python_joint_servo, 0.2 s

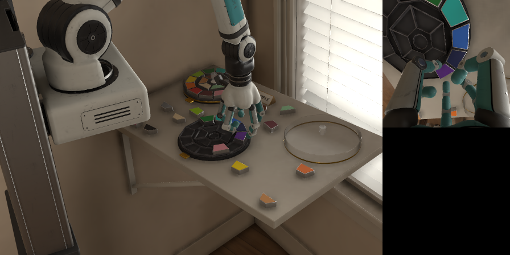R joints -21 54 110 1 16 61, 490 165 45, 0 0 -100, 76 -65 0, 41, tips 0 -29 146, 26 -9 108, 17 23 146, -17 23 147, -25 -9 108. Torso joints 874. Base. Camera -103 -1139 956, 27 80 -53, 93 -37 -8
arm.servo_j([-0.363, 0.946, 1.916, 0.012, 0.279, 1.063])
arm.gripper.move(0.041)
arm.move_thumb(0.000, -0.029, 0.146)
arm.move_index(0.026, -0.009, 0.108)
arm.move_middle(0.017, 0.023, 0.146)
arm.move_ring(-0.017, 0.023, 0.147)
arm.move_little(-0.025, -0.009, 0.108)
torso.move(0.874)
base.move(0.000, 0.000, 0.000)

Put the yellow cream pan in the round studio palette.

arm.servo_j([-0.351, 0.914, 1.954, -0.012, 0.275, 0.990])
arm.move_index(0.026, -0.009, 0.109)
arm.move_ring(-0.016, 0.023, 0.147)
arm.move_little(-0.026, -0.008, 0.109)
